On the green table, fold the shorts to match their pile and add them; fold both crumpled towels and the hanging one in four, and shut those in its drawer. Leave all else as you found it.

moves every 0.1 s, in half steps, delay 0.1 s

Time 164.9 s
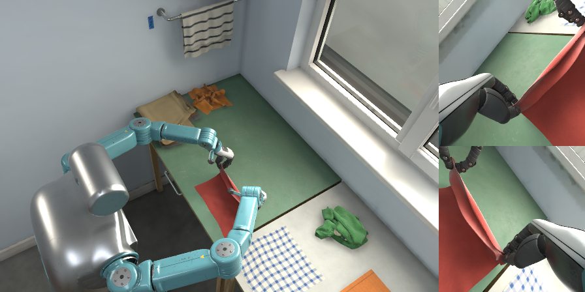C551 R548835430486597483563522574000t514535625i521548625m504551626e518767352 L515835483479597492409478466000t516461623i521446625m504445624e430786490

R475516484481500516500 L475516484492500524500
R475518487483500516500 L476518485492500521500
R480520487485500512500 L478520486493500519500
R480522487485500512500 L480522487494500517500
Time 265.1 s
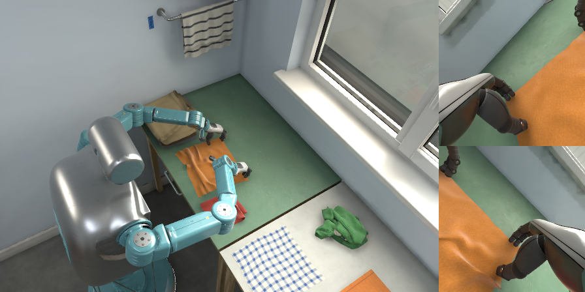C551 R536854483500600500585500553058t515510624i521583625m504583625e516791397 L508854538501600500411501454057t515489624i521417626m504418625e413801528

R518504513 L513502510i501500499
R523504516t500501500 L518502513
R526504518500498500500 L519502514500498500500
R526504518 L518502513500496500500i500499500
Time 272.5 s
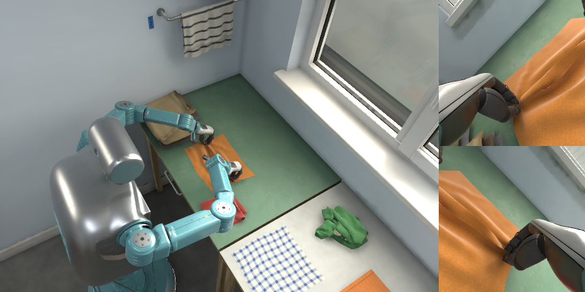C551 R528854483500600500585500553001t515536623i521552624m504553624e515790398 L496854535500600500415500447000t516460623i521446625m504446625e403801531

Lt501492497i500505498
Lm500503499
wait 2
R500498500 L500498500
R500492500 L500492500
R500484500 L500484500
R500478500 L500478500
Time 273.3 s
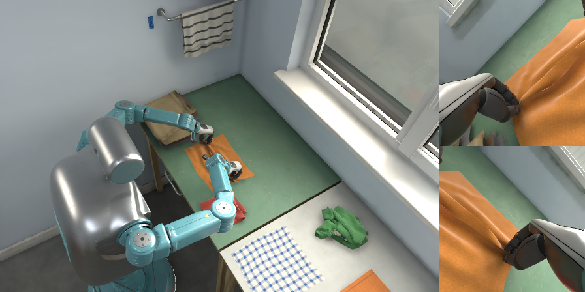C551 R528853483500600500585500553001t515537623i521552625m504553624e515790398 L496853534500600500415500447000t516460623i521446625m504446624e403801532

R500476500 L500476500
R500476500 L500478500
R500476500 L500478500
R502478501 L500476500
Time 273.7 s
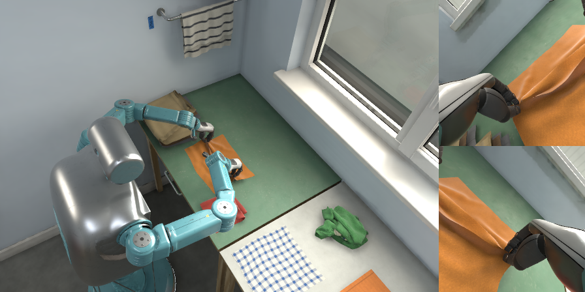C551 R528847483500600500585500553001t515537623i521552625m504553624e516787397 L496848534500600500415500447000t516460623i521446625m504446624e403799532

R502482501 L502480501
R500488500 L502488501
L500494500
R500498500
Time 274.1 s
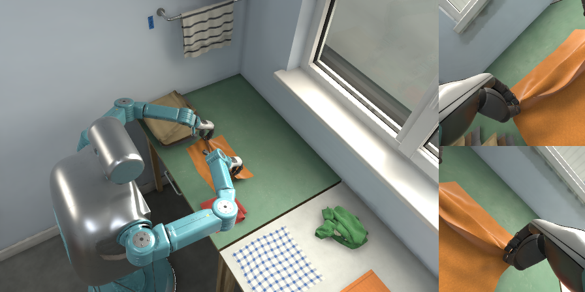C551 R528845483500600500585500553001t515537623i521552625m504553624e517786397 L496845534500600500415500447000t516460623i521446625m504446624e403798533

hold
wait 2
R500492500 L499494502
R500482500 L499484502
R500470500 L500470500
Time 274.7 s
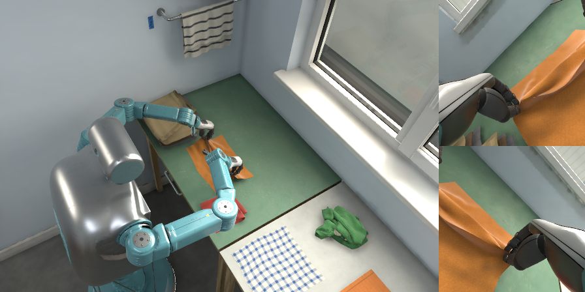C551 R529843483500600500585500553001t515537623i521552625m504553624e517785397 L496844535500600500415500447000t516460623i521446625m504446624e403797533

R501462498 L500460500e503478507
R501458498e505472499 L500456500
R500458500e503470499 L500458500
R500456500 L499458502
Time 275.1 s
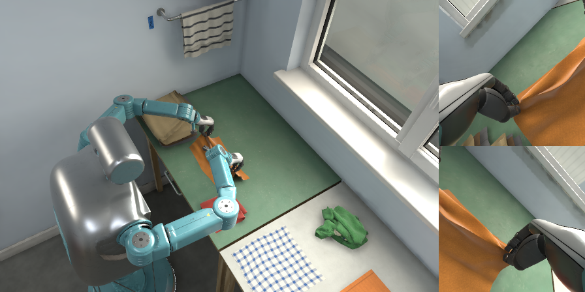C551 R529835483500600500585500553001t515537623i521552625m504553624e518780397 L496836535500600500415500447000t516460623i521446625m504446624e403793534

R501456498 L499456502
R501458498 L500456500
R500460500 L500458500
R500466500 L500468500
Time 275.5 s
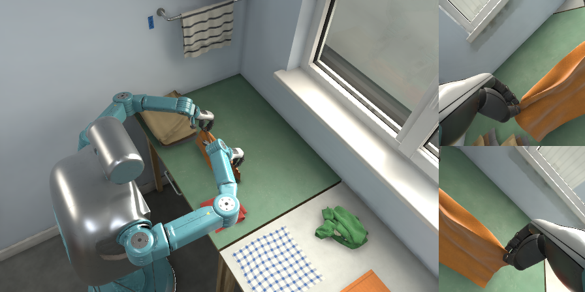C551 R529826483500600500585500553001t515537623i521552625m504553624e518775396 L496826535500600500415500447000t516460623i521446625m504446624e404789535

R500476500 L500476500
R500488500 L500488500
hold
R500500500
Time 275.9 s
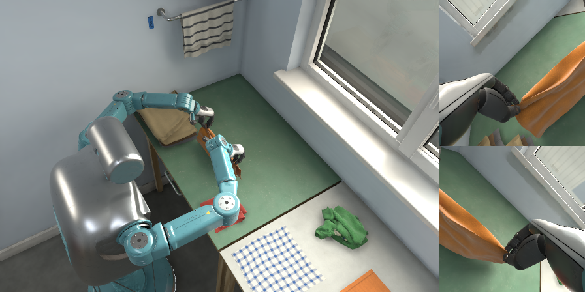C551 R529822483500600500585500553001t515537623i521552625m504553624e518774396 L496822535500600500415500447000t516460623i521446625m504446624e404788535

hold
hold
hold
hold
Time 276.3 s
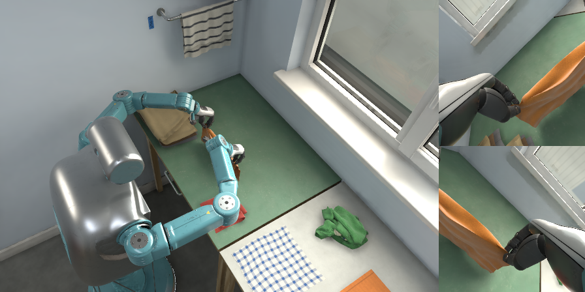C551 R529822483500600500585500553001t515537623i521552625m504553624e518774396 L496822535500600500415500447000t516460623i521446624m504446624e404788535

hold
hold
hold
hold
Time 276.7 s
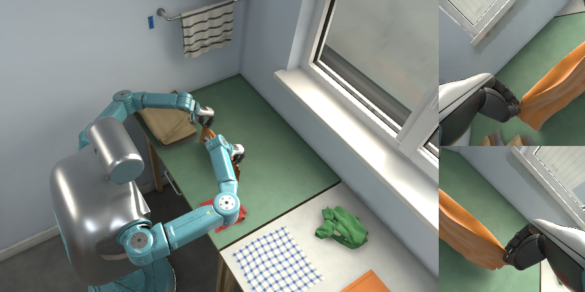C551 R529822483500600500585500553001t515537623i521552625m504553624e518774396 L496822535500600500415500447000t516460623i521446624m504446624e404788535

hold
hold
hold
hold
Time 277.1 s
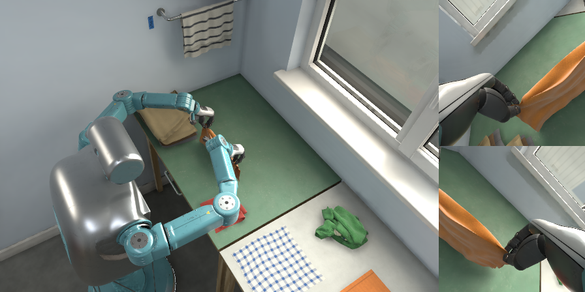C551 R529822483500600500585500553001t515537623i521552625m504553624e518774396 L496822535500600500415500447000t516460623i521446624m504446624e404788535

hold
hold
hold
hold
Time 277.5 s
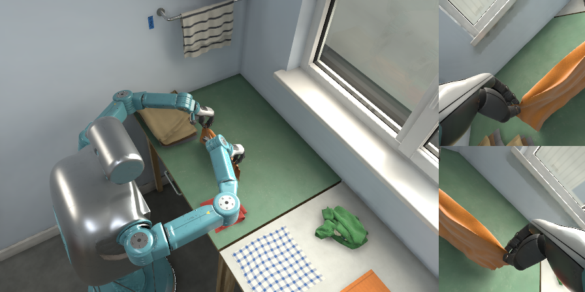C551 R529822483500600500585500553001t515537623i521552625m504553624e518774396 L496822535500600500415500447000t516460623i521446624m504446624e404788535

hold
hold
hold
hold
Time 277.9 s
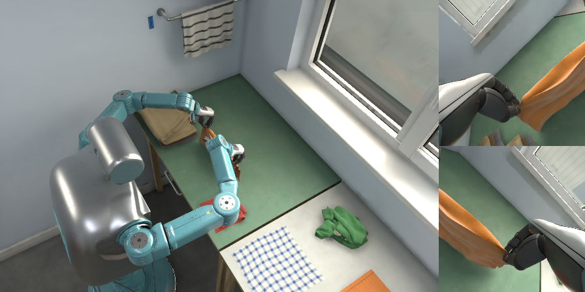C551 R529822483500600500585500553001t515537623i521552625m504553624e518774396 L496822535500600500415500447000t516460623i521446624m504446624e404788535

hold
hold
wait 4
R495508497501500498500 L497504498501500498500
R488516493503500495500 L491510495503500495500
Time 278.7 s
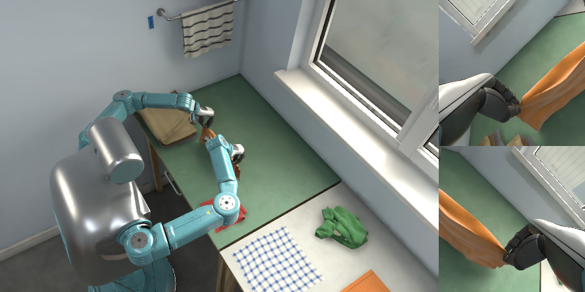C551 R528823483500600500585499553001t515537623i521552625m504553624e518774396 L496823535500600500415500447000t516460623i521446624m504446624e404788535

R480524488504500493500 L485518491504500493500
R476530485505500491500 L478522489505500491500
R473536483506500490500e506514487 L476528485506500490500
R469538481506500490500 L473532483506500490500
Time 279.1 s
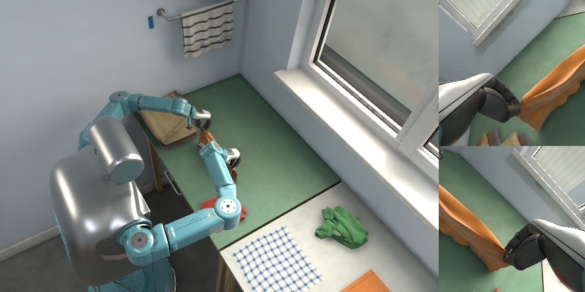C551 R524829480507600504584492553001t515537623i521552625m504553624e519777393 L492827533507600504416508447000t516460623i521446624m504446624e397791535

R470538480507500488500 L469536481507500488500
R469538479507500488500 L468538480508500486500
R468538480506500487500 L466540479508500486500
R468534480507500485500 L466538479507500488500
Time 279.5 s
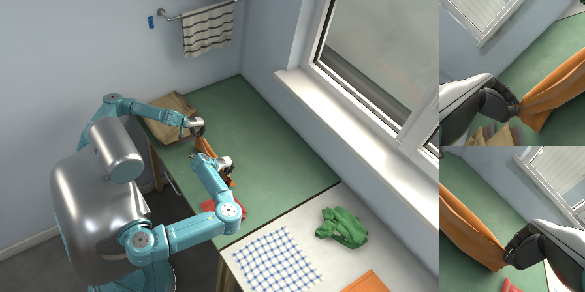C551 R518837476516598510583482552001t515537623i521552625m504553624e520782392 L486835528516598510417519448000t516460623i521446624m504446624e388795535

R465534481508500486500 L465536481507500488500
R466532479507500488500e495522504 L466536479507500488500
R466532479507500488500e493520507 L464536478507500488500
R466530479507500488500e493524507 L464536478507500488500
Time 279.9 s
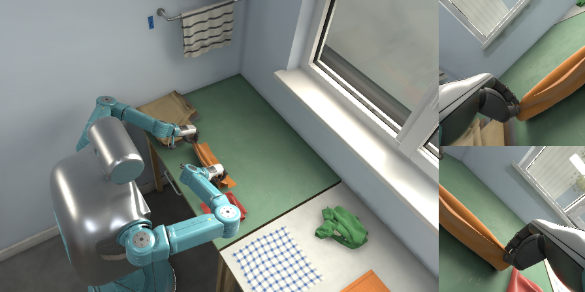C551 R511843472525596516581470551001t515537623i521552625m504553624e519787392 L479842524525596516419529449000t516460623i521446624m504446624e379798534

R464528478506500490500e490526508 L462532477506500490500
R464524478505500491500i500493498e490526508 L462530477505500491500
R464522478504500493500e489522510 L461524476504500493500
R464520478 L461522476501500494500
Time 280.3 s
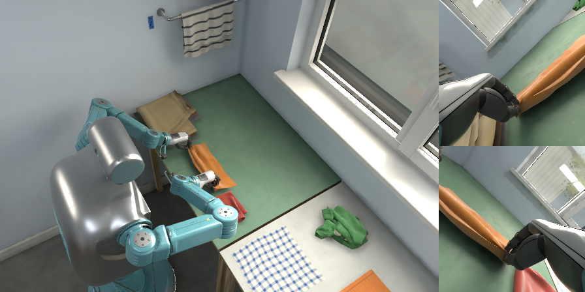C551 R504849467531593520579463550001t515537623i521551625m504553624e517793394 L471848519531593520421537451000t516460623i521446625m504446624e372800532

R466514479499500497500 L461516476
R468512480499502497500m501497499 L464514478501500498500
R473508483501502498500 L471510482
R480506488 L478506486
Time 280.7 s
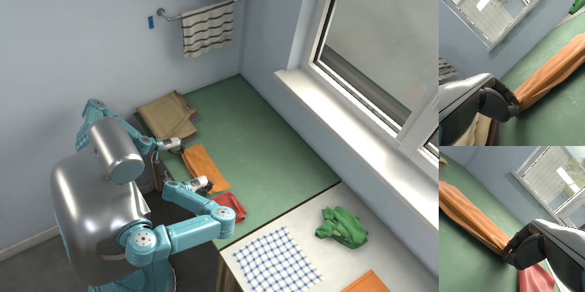C551 R497851463533592520578461549000t515537623i521551625m505552624e515797395 L464851515533592521422539451000t516460623i521446625m504446624e367800531

R490502494i499493497 L488504493
hold
hold
L500500500
hold
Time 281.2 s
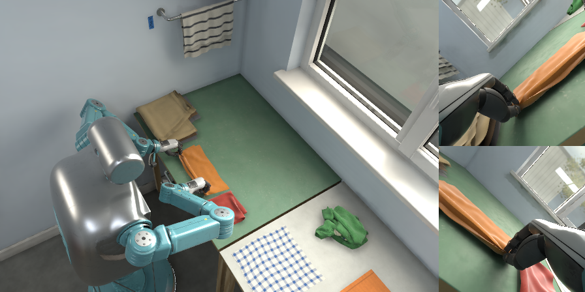C551 R496851462533592520578461549000t515537623i521551625m505552624e515798395 L462852514533592520422539451000t516460623i521446625m504446624e367800531

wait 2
Rt501502499i500501499m499505501 Lt500500499i500498500m500496501
Rt500489501i500515501m499517502 Lt499514501i500486501m500487501
Rt500480501i500527501m500521501 Lt499523502i500479501m500483501
Rt500479501i500522500m500515500 Lt499522502i500481501m500481500
Rt500487500i500513499m500511499 Li500488500m500487500
